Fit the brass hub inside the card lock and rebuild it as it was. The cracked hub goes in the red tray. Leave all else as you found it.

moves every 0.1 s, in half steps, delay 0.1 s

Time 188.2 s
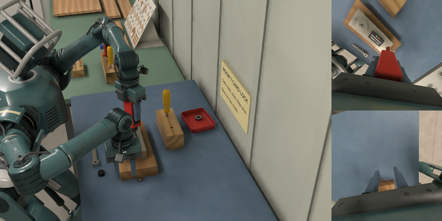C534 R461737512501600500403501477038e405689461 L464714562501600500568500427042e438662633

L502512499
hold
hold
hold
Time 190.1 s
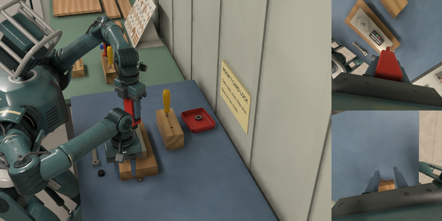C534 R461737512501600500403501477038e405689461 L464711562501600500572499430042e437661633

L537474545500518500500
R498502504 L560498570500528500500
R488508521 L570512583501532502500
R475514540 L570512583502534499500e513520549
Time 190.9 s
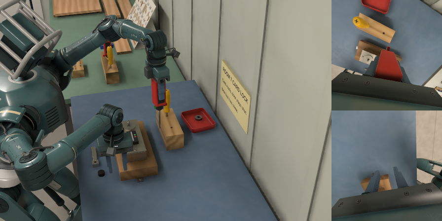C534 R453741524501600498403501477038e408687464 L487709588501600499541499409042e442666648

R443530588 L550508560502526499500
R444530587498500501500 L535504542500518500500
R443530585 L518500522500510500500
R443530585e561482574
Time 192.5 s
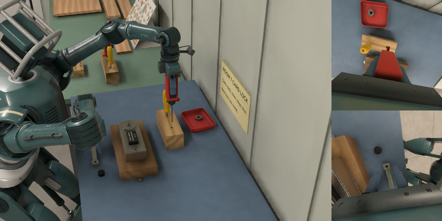C534 R425759567502600496403501477038e436681498 L498714602501600500522499403042e444672653

R501554502e515524514 L499528498
R500544500 L497524500
R500532500500500500462 L499526498
R499518498 L500538500
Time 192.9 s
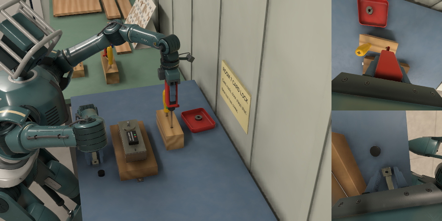C534 R425768568502600496403501477038e439686501 L498719602501600500522499403042e445674655

L500548500
R500500500 L500548500
L500544500
L500534500
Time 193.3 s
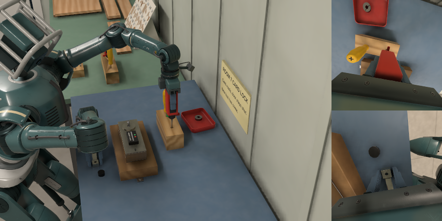C534 R425771567502600496403501477028e440688501 L498730602501600500522499403042e446678657

L500522500
L500510500
hold
hold
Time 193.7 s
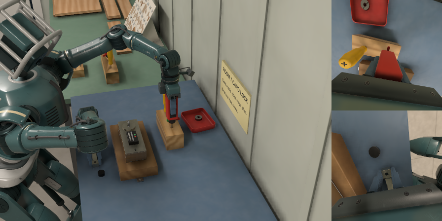C534 R425771567502600496403501477023e440688501 L498734602501600499522499403042e447680658

L500502500500500500528
hold
hold
hold
hold
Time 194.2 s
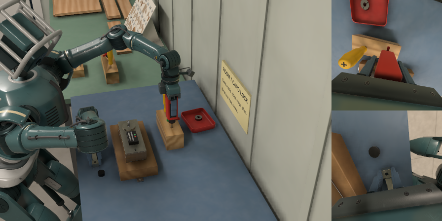C534 R425771567502600496403501477023e440688501 L498735602501600499522499403062e447681658

hold
hold
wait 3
R501488502
R501466502500498500500
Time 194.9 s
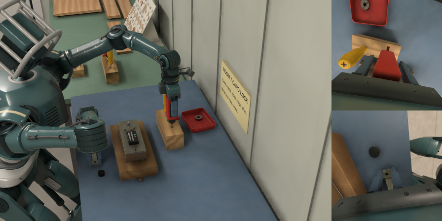C534 R425771567502600496403501477023e440688501 L498735602501600499522499403070e447681658

R506450505500492500500 L500488500
R514446512500480500500 L499466498e493480493
R524450522501466502500 L499442498
R531454532500454503500 L498424501
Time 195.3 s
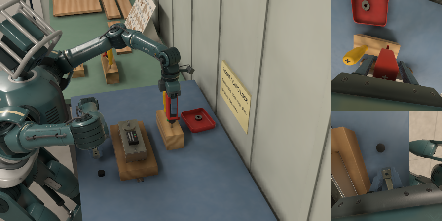C534 R427760569502600496406501467023e438683500 L498730602501600499522499403070e447679658

R539456541501442502500 L500416503
R545454546501434502500e507490527 L501414504
R549450548501428502500e508492531 L501428526
R551450550501424502500e510498535 L504458564
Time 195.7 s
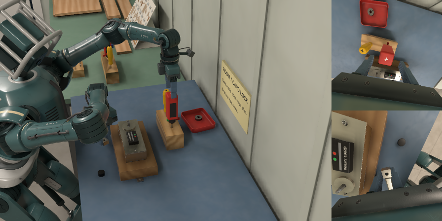C534 R435752577502600497424499435023e439681505 L498714602501600499522499403070e444672654

R552452551501424502500e511502536 L508482593
R553456553501422502500e512504543 L509490605
R552464551501422502500e513508545 L508492603
R551476550503424500500e513512545 L508492603
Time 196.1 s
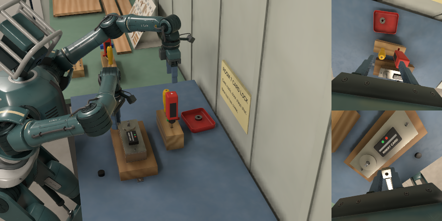C534 R446741588501600499471499404023e441681513 L499708619501600499523499403070e441671664

R543486543503436500500 L507494606
R532494534502450499500 L507494606
R520498520502468499500 L506492601
L506492597501500502500
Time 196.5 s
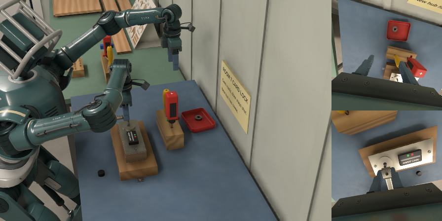C534 R455738597501600500521500402023e444684522 L501706644501600499522499403070e437672676

R503500500500498500500 L506494584
L505496565
L504496539
L502498516
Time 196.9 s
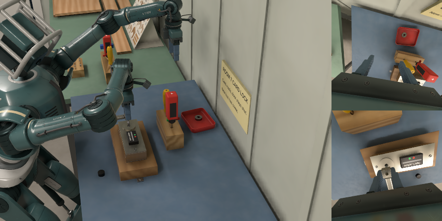C534 R456738598501600501523500403023e444685523 L502705661500600499522499403070e434674682

hold
hold
hold
R501510502
R504520502500500503500
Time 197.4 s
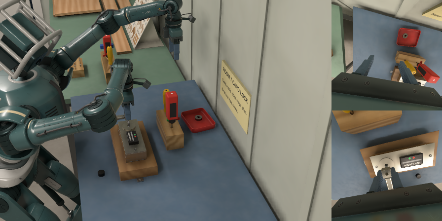C534 R456738598501600501523500403023e444685523 L502705662500600500522500403070e434674682

R503524500
R502520499
R500510500
hold
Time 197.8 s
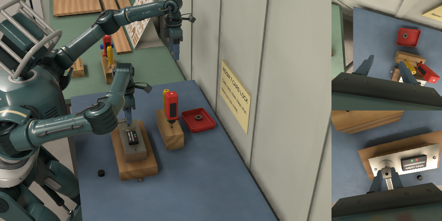C534 R457743598500600500523500403023e445687524 L502705662500600500522500403070e434674682

hold
R500506500
R500514500
R500518500
R500518500
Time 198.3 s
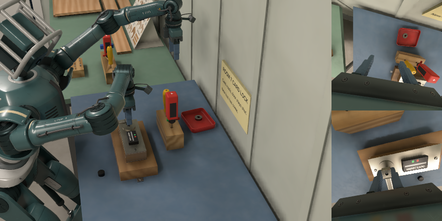C534 R457744598500600500523500403023e445688524 L502705662500600500522500403070e434674682

R500518500
R500516500
hold
R500508500
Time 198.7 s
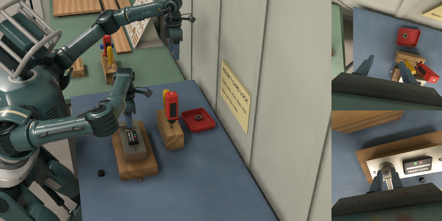C534 R457748598500600500523500403023e445690524 L502705662500600500522500403070e434674682

hold
hold
R500504500
R500500500500500500515
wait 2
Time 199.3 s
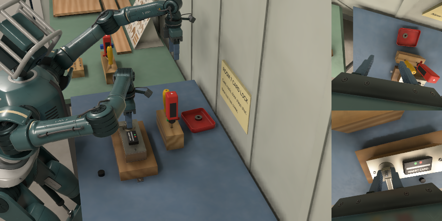C534 R457748598500600500523500403027e445690524 L502705662500600500522500403070e434674682

hold
R500496500
R500478500
R498460497
